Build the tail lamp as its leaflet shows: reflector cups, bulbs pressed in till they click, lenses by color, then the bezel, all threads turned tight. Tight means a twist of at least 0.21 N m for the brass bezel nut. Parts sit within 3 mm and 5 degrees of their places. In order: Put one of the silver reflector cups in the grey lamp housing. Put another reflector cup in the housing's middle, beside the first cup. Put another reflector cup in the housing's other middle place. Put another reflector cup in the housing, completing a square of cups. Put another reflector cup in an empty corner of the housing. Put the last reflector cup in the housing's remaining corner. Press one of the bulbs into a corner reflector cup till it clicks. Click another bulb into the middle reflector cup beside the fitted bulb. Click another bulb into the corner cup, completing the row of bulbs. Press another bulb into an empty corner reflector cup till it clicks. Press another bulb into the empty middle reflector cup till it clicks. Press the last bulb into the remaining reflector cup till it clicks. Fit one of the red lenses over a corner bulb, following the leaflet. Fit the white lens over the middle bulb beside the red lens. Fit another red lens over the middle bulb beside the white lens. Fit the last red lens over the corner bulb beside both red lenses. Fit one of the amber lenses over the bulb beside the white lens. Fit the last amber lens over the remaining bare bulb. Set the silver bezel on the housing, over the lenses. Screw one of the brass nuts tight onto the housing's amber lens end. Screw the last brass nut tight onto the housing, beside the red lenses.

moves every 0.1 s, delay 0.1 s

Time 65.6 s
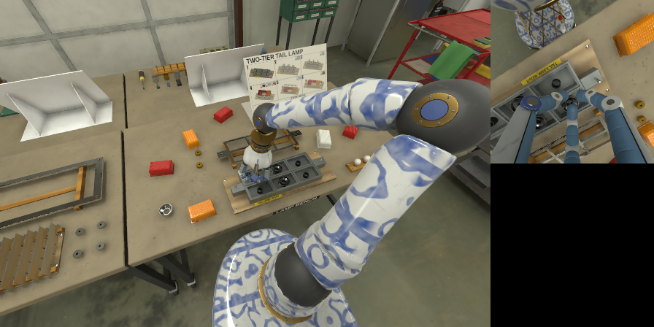C553 R504648349488599495423494563016t500484647i514508647m486508646e564544303

R435499484e462497521
R433499484e460500522
R434500484e459503522
R434500484e457505521
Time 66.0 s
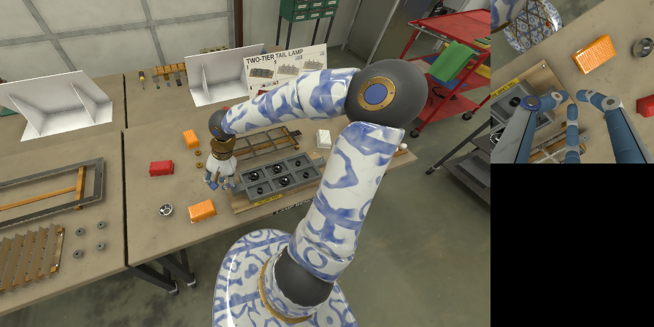C553 R477647342488599495423494563016t500484647i514508647m486508646e548542312

R437501484e457508520
R439504485
R446509487
R454514489
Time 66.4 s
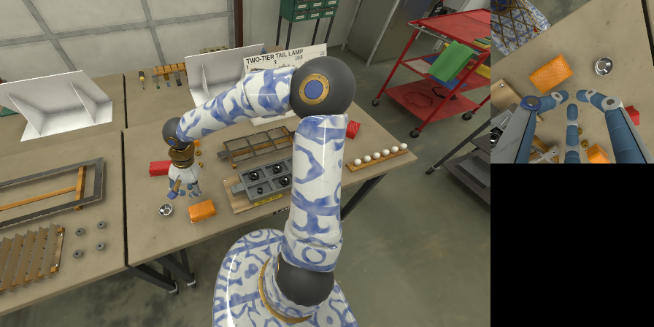C553 R451649336488599495423494563016t500484647i514508647m486508646e530546320

R467520491
R477523494
R485522497
R491518498
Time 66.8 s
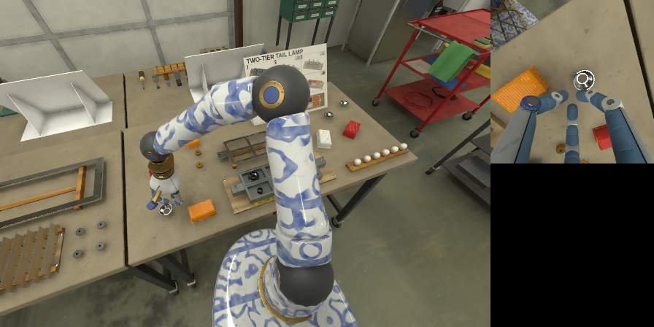C553 R439657333488599495423494563016t500484647i514508647m486508646e516551326

R496510498
R498503499500500501500
hold
hold
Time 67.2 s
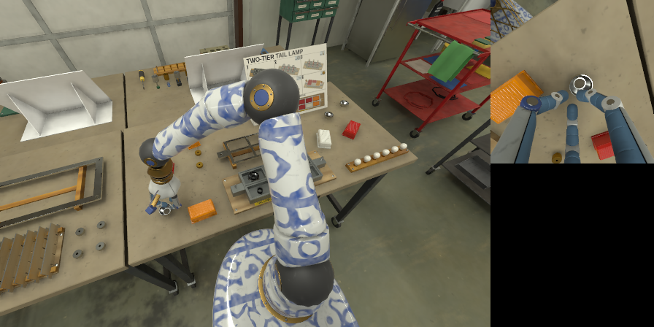C553 R437661333487599495423493563016t500484647i514508647m486508646e512554327

R501509501e499505505
R501518502e496509508
R500520501e494509507
R500514500e495506504
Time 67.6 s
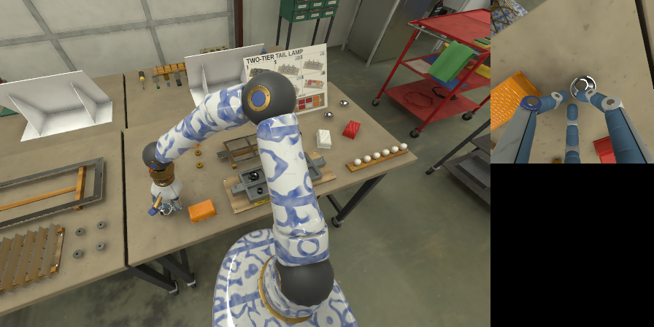C553 R437666333487599495423493563016t500484647i514508647m486508646e511556329

R500507499
hold
R500500500
Rt500503500i497498500m502499500
Rt500505500i495497500m504497500
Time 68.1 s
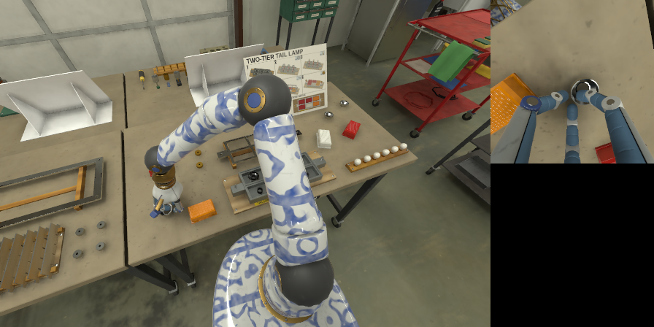C553 R437669333487599495423493563015t500485647i514508647m486508646e510558330

Rt500505500i495497500
Rt500505500i494497499m504497500
Rt500505500i494497499m505498500
Rt500505500i495497500m505498500
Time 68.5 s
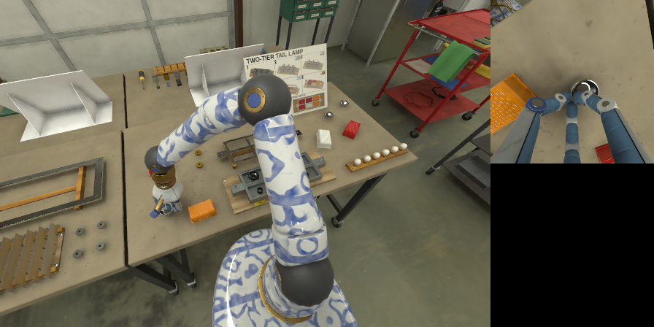C553 R437669333487599495423493563004t500490647i508505647m490505647e510558330

Rt500502499i498498499m502499499
Rt500505497i493495495m506497496
Rt500509494i487492491m511494492
Rt500511493i485491489m513493491
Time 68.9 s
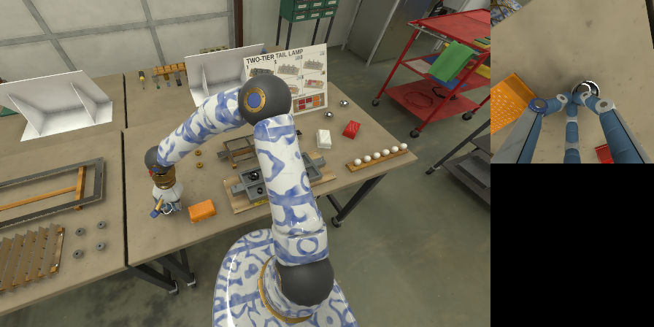C553 R437669333487599495423493563000t500492647i507505647m492504646e510557330

Rt500510494i486491490m512494492
Rm510497494
Rm509500496
Ri487490490
hold
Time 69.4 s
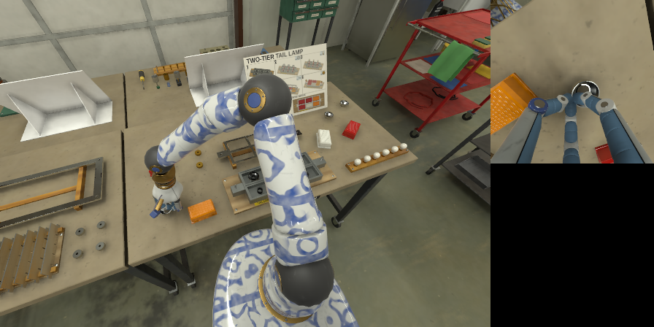C553 R437668333487599495423493563000t500494645i507505647m495500644e510558330

R500498500
R500489500i487489491m509501497
R501477500
R506463501
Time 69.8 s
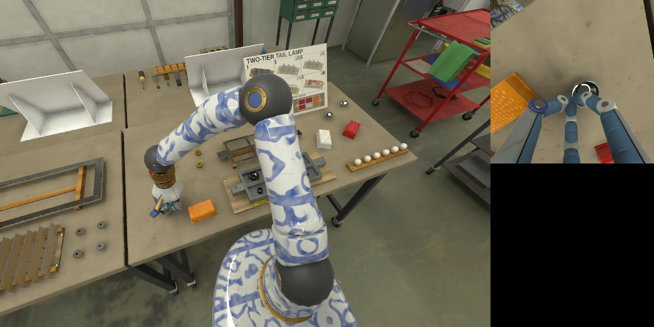C553 R437667333487599495423493563000t500495645i507505646m495501644e510557330

R514455503i486488490m509502496
R533461507e538478483
R551475510e547480482
R562488513t501507497i485488489m509503497e550484481
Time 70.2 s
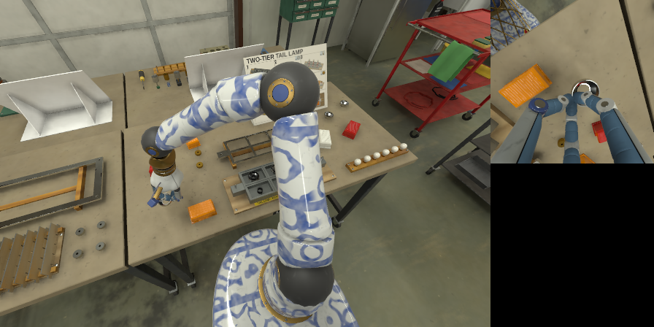C553 R443651334487599496423493563000t500495645i508505647m496501644e521548323

R565496513e548488480
R567499514e547491479
R566500514e544494479
R566501514500500499500e543498478
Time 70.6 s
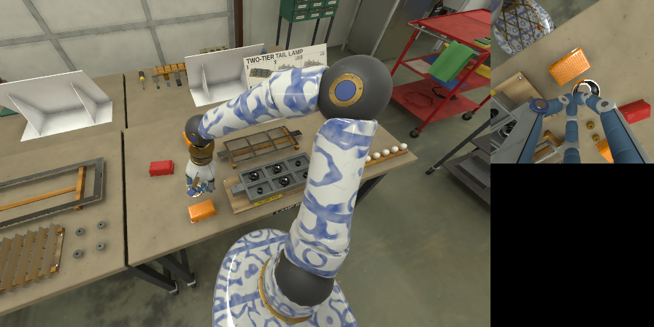C553 R470647339486599495423492563000t500495645i508505647m496501645e541542314

R566501513
R564501513t501506496i485487488m508504497
R560501512
R553504511
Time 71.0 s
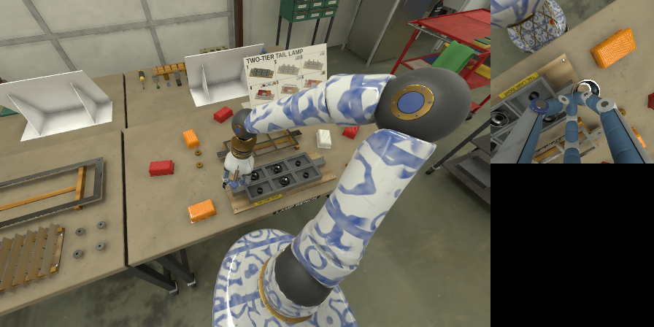C553 R496647345486599496423492563000t500495645i508505647m496502645e559542304

R547507510e526508490
R536512508
R527516506t501506497i484487488
R517516503t501506497m507504498
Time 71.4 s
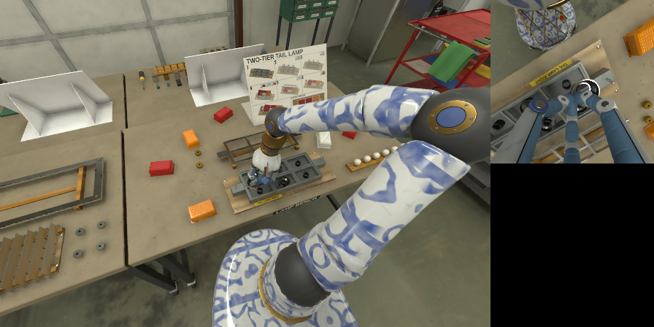C553 R516651349486599495423492563000t500495645i508505647m496502644e569545300

R510514502t501506497
R505509501t501506497
Rt502506497
Rt502506497
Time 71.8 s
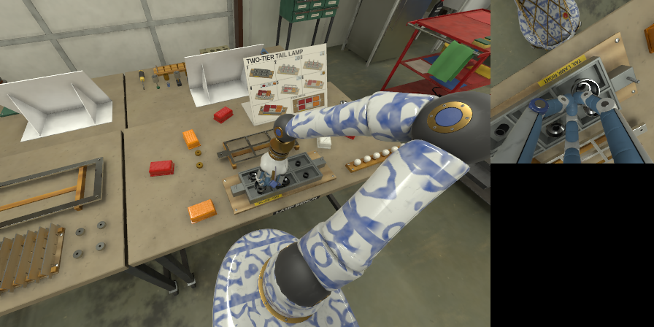C553 R521657350487599495423493563000t500495645i508505647m496502645e572548301

Rt502506497
Rt502506497
R499503500t502506497
R499508501t502506497
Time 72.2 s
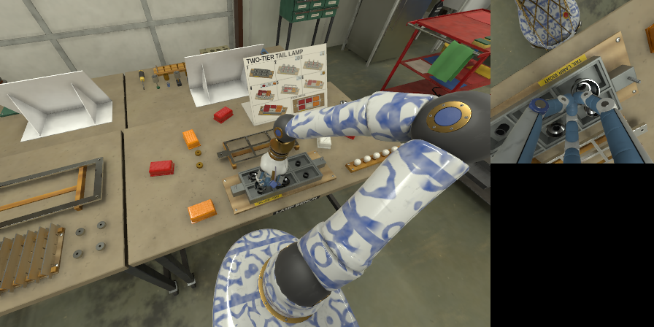C553 R521657350487599495423493563000t500495645i508505647m496502645e572547302

R499510501t502506497
R500510500t502506497
R500509500t502506497
R500507500t501504497i487490491m504501498
